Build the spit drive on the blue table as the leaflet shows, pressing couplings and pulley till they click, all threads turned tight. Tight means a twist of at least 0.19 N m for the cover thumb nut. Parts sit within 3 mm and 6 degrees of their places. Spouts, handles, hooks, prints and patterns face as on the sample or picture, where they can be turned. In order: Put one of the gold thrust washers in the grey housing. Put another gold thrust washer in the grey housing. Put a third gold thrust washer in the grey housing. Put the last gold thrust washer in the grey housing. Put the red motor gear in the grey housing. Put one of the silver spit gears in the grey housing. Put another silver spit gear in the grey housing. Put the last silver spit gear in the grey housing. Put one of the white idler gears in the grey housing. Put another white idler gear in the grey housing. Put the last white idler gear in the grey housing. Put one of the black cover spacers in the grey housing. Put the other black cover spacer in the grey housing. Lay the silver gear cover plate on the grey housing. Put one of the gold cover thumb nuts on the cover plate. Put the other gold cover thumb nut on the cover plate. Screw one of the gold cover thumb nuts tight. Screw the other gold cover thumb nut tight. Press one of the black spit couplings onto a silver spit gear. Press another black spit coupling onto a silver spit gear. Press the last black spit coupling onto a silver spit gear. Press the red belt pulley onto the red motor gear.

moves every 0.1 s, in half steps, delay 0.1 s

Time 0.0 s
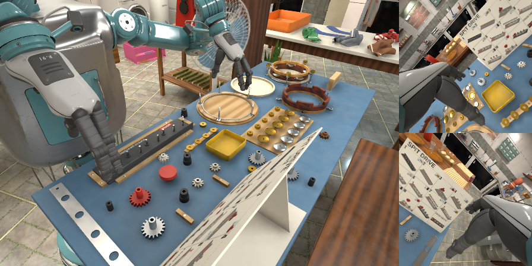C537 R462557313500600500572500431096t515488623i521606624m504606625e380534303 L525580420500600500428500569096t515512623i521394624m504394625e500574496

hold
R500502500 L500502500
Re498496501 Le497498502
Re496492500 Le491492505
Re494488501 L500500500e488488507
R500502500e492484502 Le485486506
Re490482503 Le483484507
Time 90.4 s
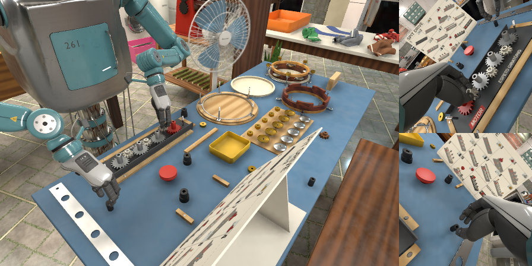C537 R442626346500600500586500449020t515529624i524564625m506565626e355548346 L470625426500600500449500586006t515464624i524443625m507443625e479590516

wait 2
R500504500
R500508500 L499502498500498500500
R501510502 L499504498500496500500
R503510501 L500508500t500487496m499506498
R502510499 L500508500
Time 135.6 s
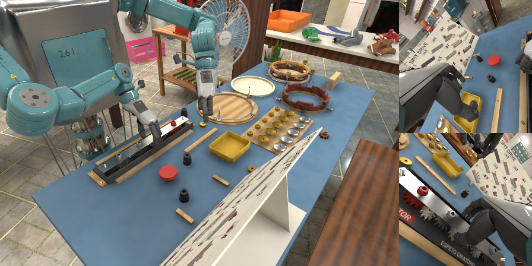C537 R460628409498600496574499433045t515517624i524577626m506577625e409572362 L506604408500600500484500599057t518496621i518404624m505444609e505558504

Lt498515502m502451516
Lt498507499i503497499m501471502
hold
Li501499500
Lt500499501i500501501m500501500
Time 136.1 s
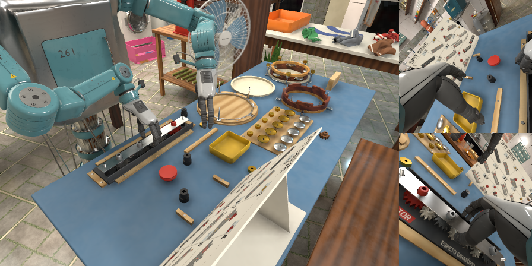C537 R460628409498600496574499433045t515517624i524577626m506577625e409572362 L506604408500600500484500599096t515511623i523395624m506395625e505558504

R500490500 L508504498500496500500t500488501i500510501m500507500
R500474500i500499499 L522508490500490500500t500483501i500514501m500512500
R495458491502496499500t500505500i500494499m500496500e502476478 L541518479500480500500i500512500m500512500
R485446478503488501500i500495500 L557530467500472500500t500488500i500511500m500512500
R468448456501482502500m500496500 L569536456500466500500t500487500i500512500m500512500
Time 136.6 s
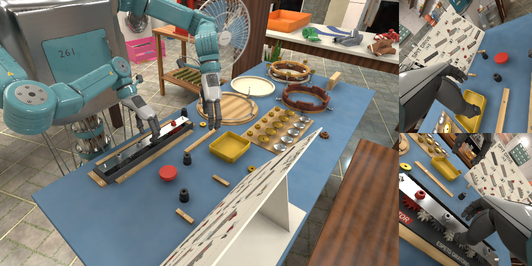C537 R459620407499600497577499436038t515520624i524573625m506574625e409568358 L514608404499600500471500596070t515494624i524411625m506409625e505560500

R451462434500478500500t500504500i500496500m500496500 L575534446499462498500t500487500i500512500m500512500
R441476421502474499500i500499500m500499500e419458406 L577530440499462498500t500488500i500511500m500512500e496512424
R436484417502474499500t501514497i500493498m500494498e403452406 L576528439499462498500t500491500i500512500m500512500
R436490417501474502500t500501500i500499500m500499500e388452416 L576530439499460498500t500493500i500505500m500511500
R436494417501474502500t501511498i499494499m500494499e373452430 L573536438501460497500t500498500i500505500m500505500
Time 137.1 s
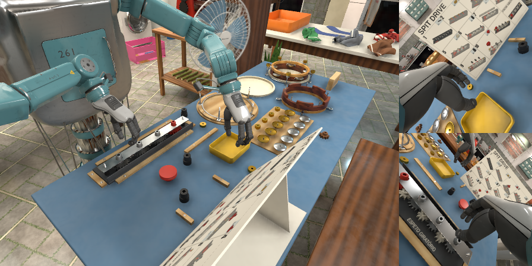C537 R445614389500600498588499453024t515529623i524568624m506569624e393559339 L532615391499600500444499583037t515479624i524428626m506426625e503563485

R435496415501474502500t500495501i500503501m500502501e362448443 L562540447501464497500t500498500m500503500
R435498415502474499500t500495501i500502501m500501501e353446457 L544548461499470498500t501494499i500506499m500503499
R437498414502474499500i501503501 L528544477499480498500t500499500i500501500m500501500
R435500415503476501500 L513532490t501492499i500504499m500505499
R435500415503476501500 L503518498t500502500i500498500m500499500
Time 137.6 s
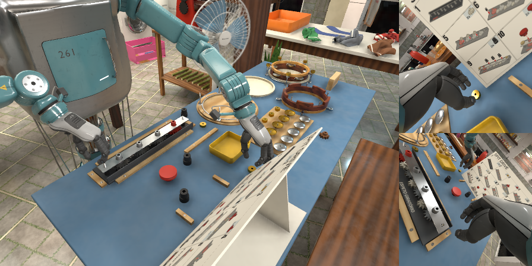C537 R427613365500600499597500477029t515525624i524569625m506569625e349543326 L544627380499600500424499565026t515473624i524432625m506432625e496565462

R435502415501474502500 L501512502
R444502421500476500500
R454502434502480499500 L500502500t500502501
R464502454502486499500
R478502469500490500500 L500500500
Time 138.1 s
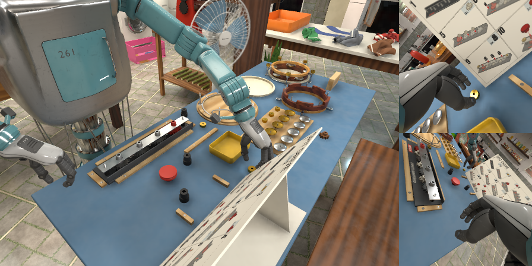C537 R413613347501600500600499496030t515524624i524569625m506569625e324536332 L544628380500600500424500565030t515476624i524431625m506430625e495565461

R488504484
R496504493
hold
hold
R500500500500498500500
L500506500
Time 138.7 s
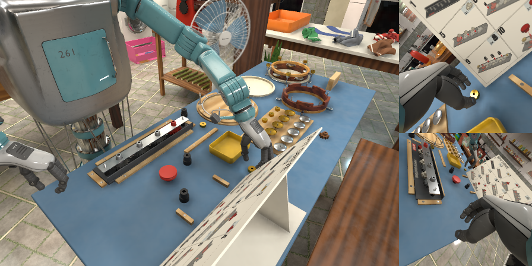C537 R412614344500600500600500498030t515524624i524569625m506569625e323536333 L544628380500600500424500565030t515476625i524431625m506430625e495565461

L500516500
L500530500
L502536499t500496499i500502500m500502500
L500530500t500494499i500504500m500504500
L499516498t500494500
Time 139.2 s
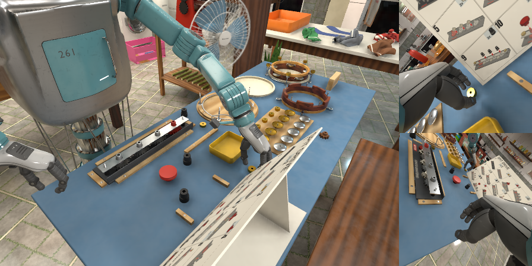C537 R412614344500600500600500499030t515524624i524569625m506569625e323536333 L544634380499600500424499565027t515474624i524432625m506431625e493567458

Li500504500m500504500
Lt500500501i500504500m500504500
L500500500t500502500i500504500m500499500
Lt500494498i500501499m500501499
Lt501487496i499502499m500503498
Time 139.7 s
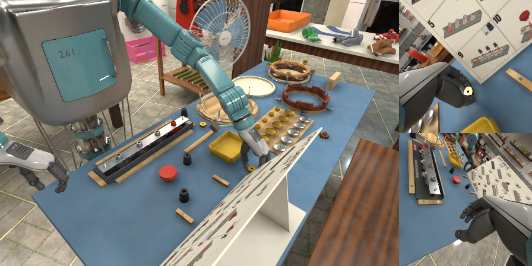C537 R412614344500600500600500499030t515524624i524569625m506569625e323536333 L544635380500600500424500565021t515472625i524437625m506435625e492567458

Lm500504499
Lt501492498
Lt501492498i500505499m500505499
hold
Lt501491497i499506498
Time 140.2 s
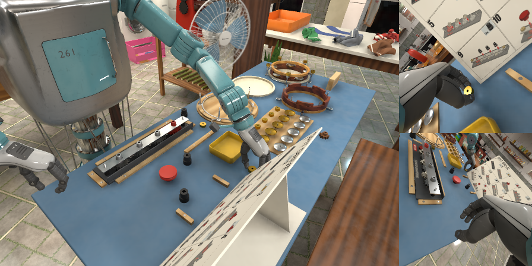C537 R412614344500600500600500499030t515524624i524569625m506569625e323536333 L544636380500600500424500565018t516468624i524435625m506435625e492567458

Lt501490497m500505498
Lt501489497
Lm500506498
L500490500
L498474501t501488497
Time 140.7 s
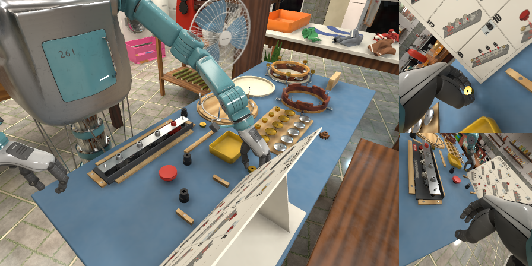C537 R412614344500600500600500499030t515524624i524569625m506569625e323536333 L544635380500600500424500565018t516469624i523436625m506436625e493567458

L490454506500504500500i499506499
L467436514500508500500
L440434520500510500500e532494569
L417446520500510500500t501486496i499507498m500507497e524496562
L402462514501512502500
